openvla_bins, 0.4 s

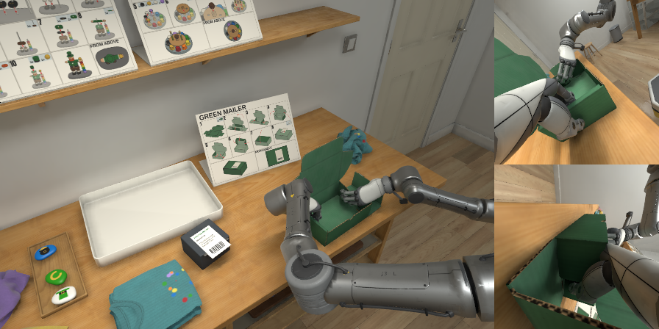R 379 125 1327, -54 7 84, -75 41 -52, 0, tips 17 41 133, 25 55 135, 6 54 135, -11 53 130. L 219 211 1207, 13 72 68, -79 49 -37, 4, tips 17 -41 132, 25 -61 134, 6 -62 133, -11 -62 130. Base. Camera 1780, -2 -78 -62

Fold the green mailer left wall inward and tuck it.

128 128 128 128 128 128 0 128 128 128 128 128 128 128 128 128 128 128 128 129 134 133 106 110 151 1 127 126 127 128 128 128 128 128 128 128 128 128 128 128 128
